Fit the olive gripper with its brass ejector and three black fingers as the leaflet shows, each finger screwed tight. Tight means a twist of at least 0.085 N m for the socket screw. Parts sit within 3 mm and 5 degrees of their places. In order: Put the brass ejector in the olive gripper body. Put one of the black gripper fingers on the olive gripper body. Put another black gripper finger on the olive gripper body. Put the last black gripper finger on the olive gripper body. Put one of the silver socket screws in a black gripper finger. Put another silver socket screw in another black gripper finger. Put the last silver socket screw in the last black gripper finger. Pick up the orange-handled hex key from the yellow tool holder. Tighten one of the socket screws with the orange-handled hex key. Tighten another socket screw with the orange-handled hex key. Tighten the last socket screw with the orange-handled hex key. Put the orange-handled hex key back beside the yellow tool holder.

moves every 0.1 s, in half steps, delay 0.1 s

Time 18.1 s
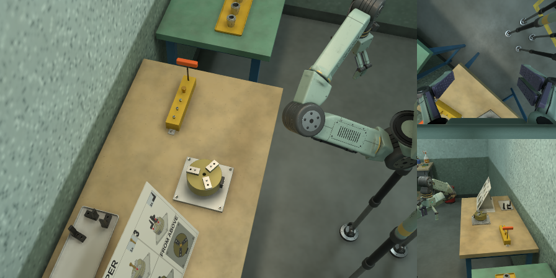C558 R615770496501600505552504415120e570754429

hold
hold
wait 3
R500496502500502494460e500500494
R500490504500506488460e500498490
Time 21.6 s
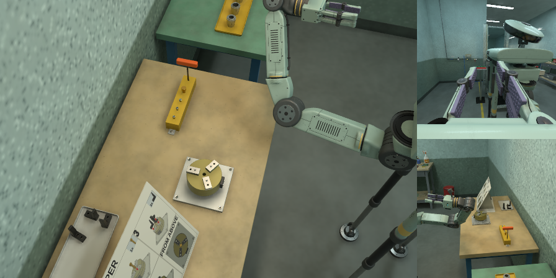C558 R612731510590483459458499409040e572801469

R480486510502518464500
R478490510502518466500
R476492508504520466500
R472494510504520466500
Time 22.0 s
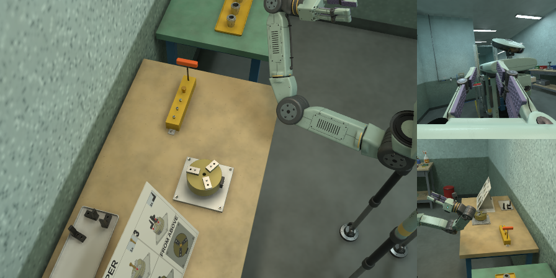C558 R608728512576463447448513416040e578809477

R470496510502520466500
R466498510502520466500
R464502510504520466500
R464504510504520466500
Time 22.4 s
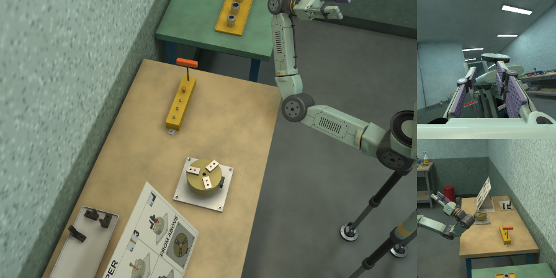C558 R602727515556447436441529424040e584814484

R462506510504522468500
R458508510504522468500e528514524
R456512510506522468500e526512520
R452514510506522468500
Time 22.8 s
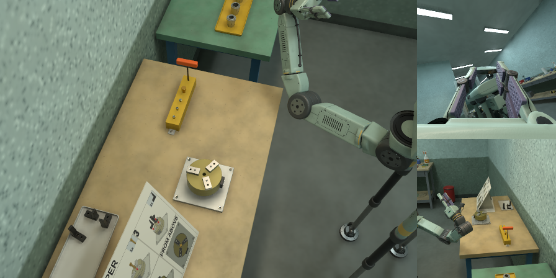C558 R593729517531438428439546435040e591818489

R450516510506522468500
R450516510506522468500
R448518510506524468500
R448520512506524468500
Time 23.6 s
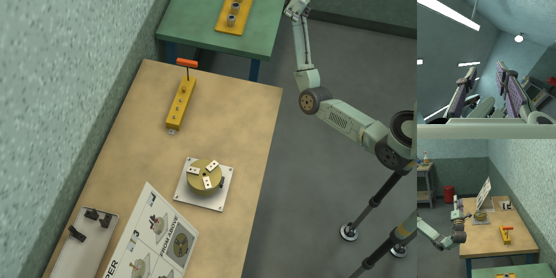C558 R571736521478443421451577459040e603823498

hold
hold
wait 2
R496496496502500498500
R490490488506502494500
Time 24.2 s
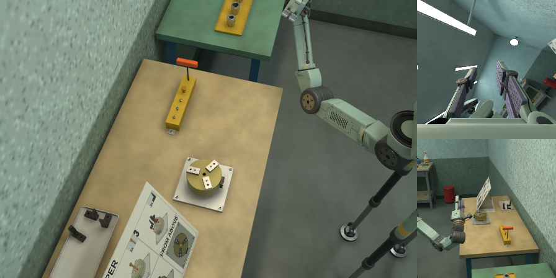C558 R570737522474444421452578460040e604823498

R480480476510506490500
R470470462516510486500
R460464448522512482500
R450462438528516478500
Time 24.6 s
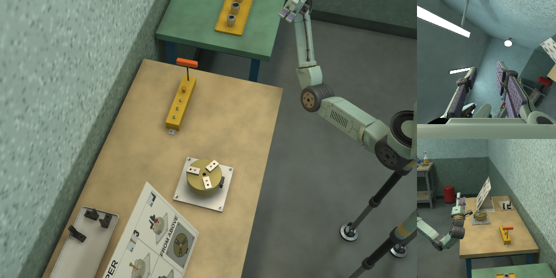C558 R566733517467452419456584468040e604820499

R440464430532522476500e516458524
R432470424538528474500e520452526
R426480420542534472500e524450526
R420494420546536472500e524446524
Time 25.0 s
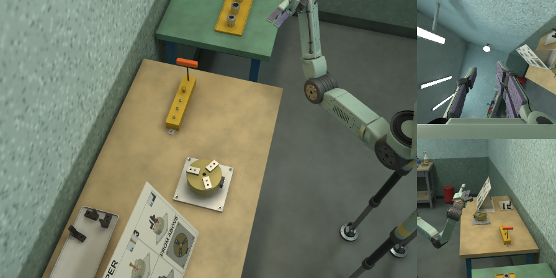C558 R553726502449479417469595495040e607811504

R416510428548540472500e528442524
R416524436552544474500e534438524
R418540446556544478500e532438520
R422556462558544482500e534438518
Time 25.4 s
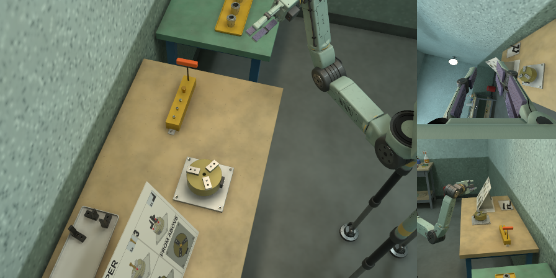C558 R535727486427519435493593535040e612798509

R428566478558544484500e538436516
R438574492558540486500e542438514
R448582506558536488500e540440510
R458584518556532490500e540448508
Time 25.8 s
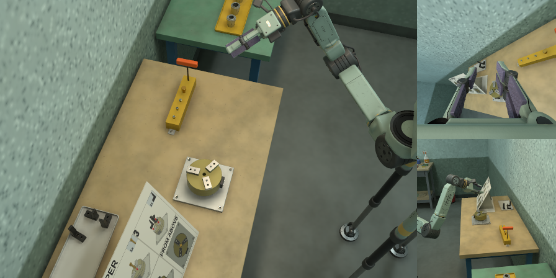C558 R518743481416551480523565572040e622782512

R468584528554528492500e538448504
R478582534552522492500e538450502
R488580536548518492500e536454500
R498572536542514492500e530460498
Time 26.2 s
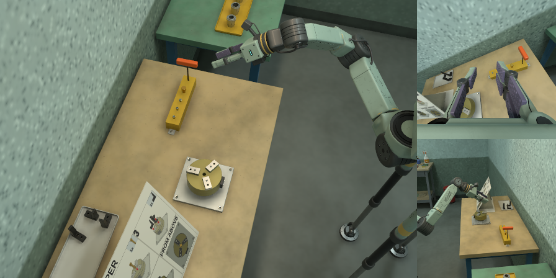C558 R512758486419557514540536584040e628774513

R504566536536512492500e528466498
R506558534530508492500e524468496
R506546528522504492500e520478498
R508534522518504494500e514484498
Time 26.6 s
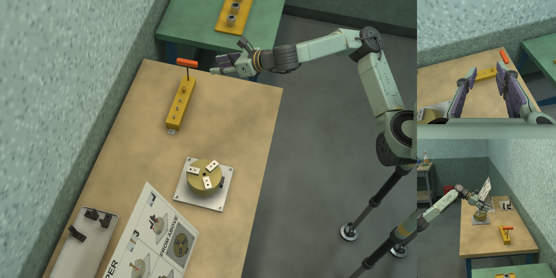C558 R512774494425554538549507587040e635765513

R506522512512502496500e508488498
R502512504e504492498
R500504502
hold
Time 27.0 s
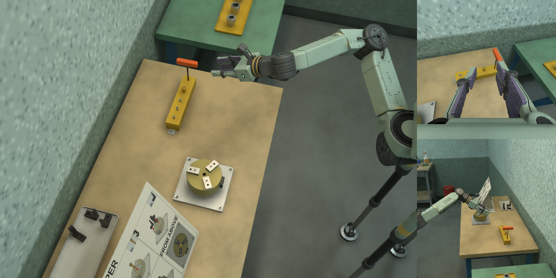C558 R513778496427553543550500586040e636764512

hold
hold
R494510504
R484522508
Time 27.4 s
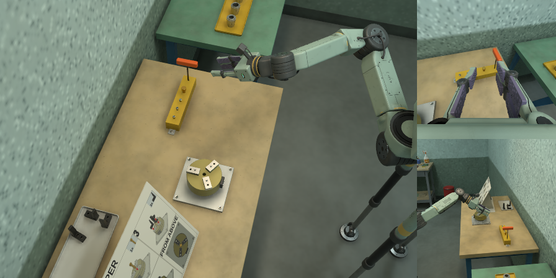C558 R513778497427553543550500586040e636764512

R468542514
R456558518
R450566522
R448570524
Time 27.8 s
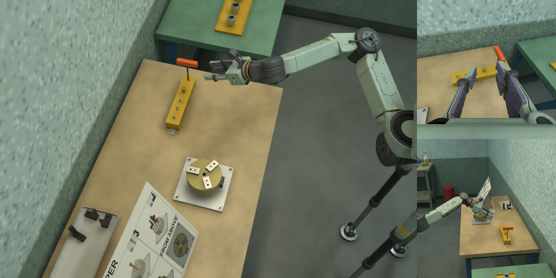C558 R506788500427553543550500586040e632768513

R446572526
R448570524
R458564520
R468554514
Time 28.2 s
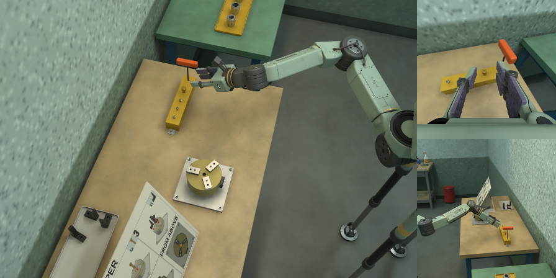C558 R494805506427554543550500586040e623779512

R482538508
R494526504
hold
R500504498
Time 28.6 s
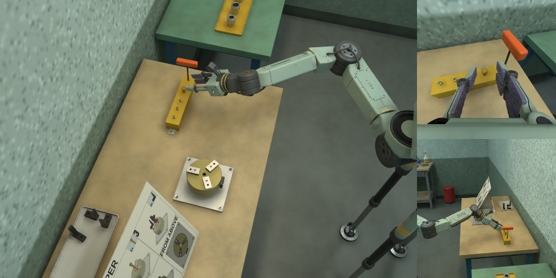C558 R491811507427553543550500586040e621783512

hold
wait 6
R492508504500502500489e496496498
R486516508
R480524510
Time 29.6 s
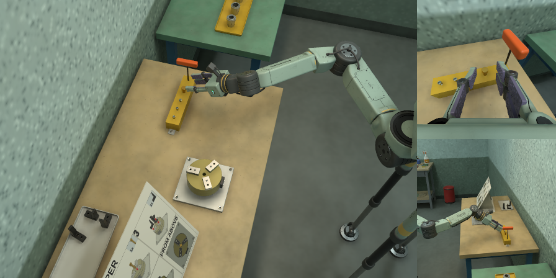C558 R491811507427553543551500586040e620783512

R476526512
R474528512
R474528510
R480522508
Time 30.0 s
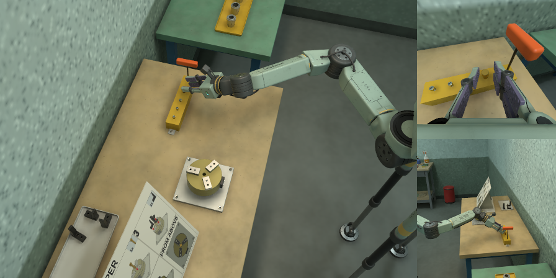C558 R486817509427553543551500586029e616786511

R488514506
R494506502
R498502502
hold
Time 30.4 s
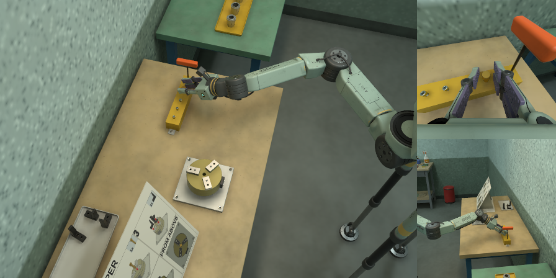C558 R483820511427553543551500586029e614788510

R500500502500500500480
hold
hold
hold
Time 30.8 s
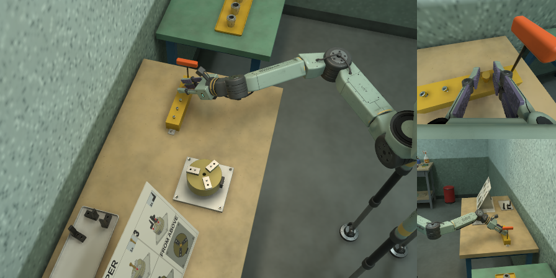C558 R482820511427553543551500586020e614788510

hold
hold
hold
hold
R500484500
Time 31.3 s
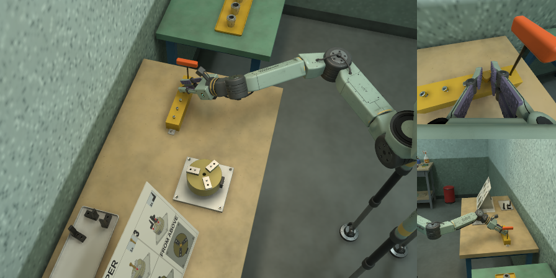C558 R482820511427553543551500586016e614788510

R500464498
R502442496
R504432488500498500500
R508446456500492500500e504466498
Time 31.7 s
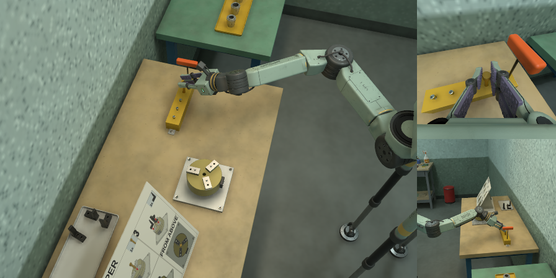C558 R483812511427553543551500586016e614784509

R516464422500488500500e504470498
R520476402500486500500
R520482396500484500500
R520484390500482500500
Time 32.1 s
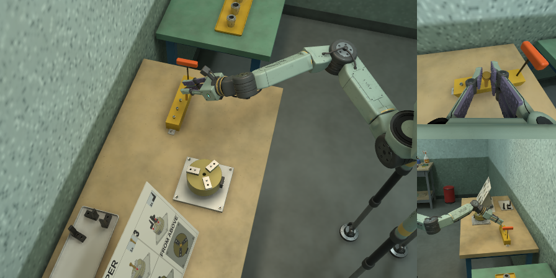C558 R486804493423553536543500590016e615778509

R520486392500484500500
R522486392500484500500e486484490
R522486390500482500500e484482488
R520486390500482498500e478484486
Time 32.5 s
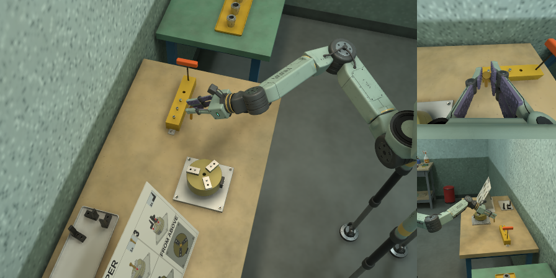C558 R491801470419553527532500595016e613776508

R520486392498482498500e474484482
R522486394498484500500
R522484390500484500500
R522484390500482500500
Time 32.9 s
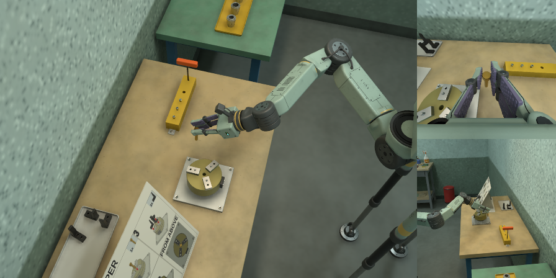C558 R495798447417553516519500598016e608772504

R520486394500482500500
R520490404500484500500
R518492416500488500500e468484472
R510504446500492500500
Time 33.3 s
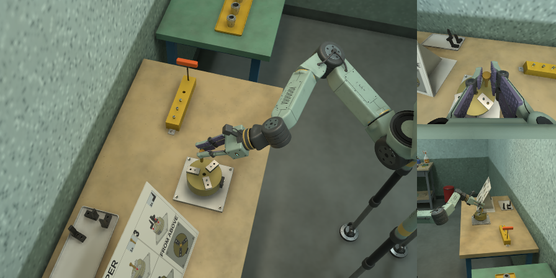C558 R500795423415553506507500600016e598769497

R504514474
R502514494
hold
R500500500
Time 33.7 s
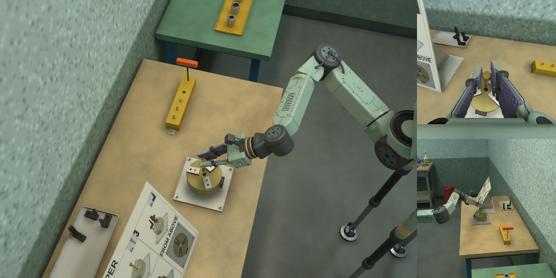C558 R501797419415553504505500600016e597769496

hold
hold
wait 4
R502512500500500498500
R502524500
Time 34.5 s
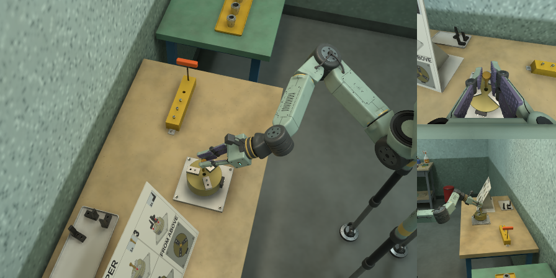C558 R501797419415553504505500600016e596769496

R502530498502500498500
R502528498
R500526500
R500524500
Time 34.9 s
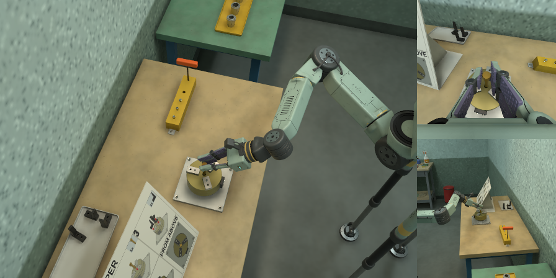C558 R501803419416554505505499600016e596772496

R500522500
R500518500
R500512500
hold
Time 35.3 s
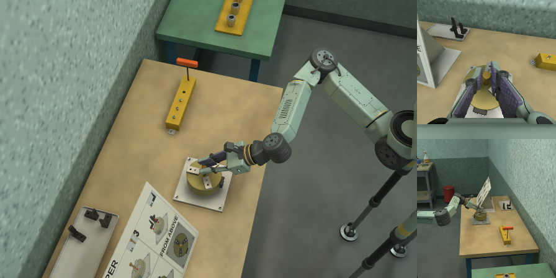C558 R501807419416554505505499600016e595774496

hold
R500502500500500500511
hold
hold
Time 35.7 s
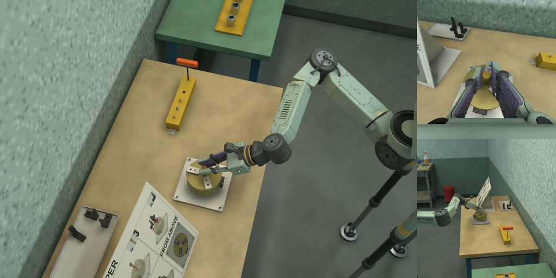C558 R501808419416554505505499600019e595775496

hold
hold
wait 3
R500484500
R500470504500498500508
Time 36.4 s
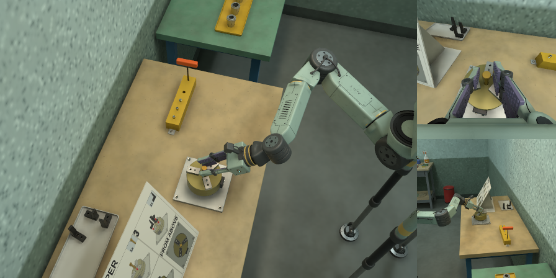C558 R501808419416554505505499600027e595775496

R504466522500490498500
R508472542500480498500e562494544
R512484560500470498500e586506558
R514496570500464498500
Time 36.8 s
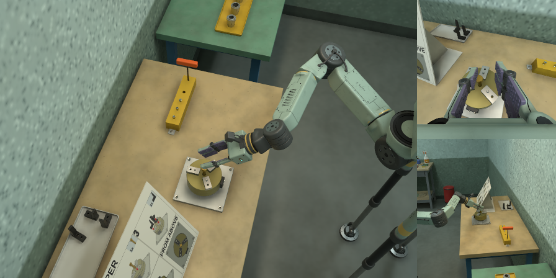C558 R502801425417555497495498600035e602773500

R514502572500462498500
R512504574500464498500
R512504574500464498500
R514504572500464498500
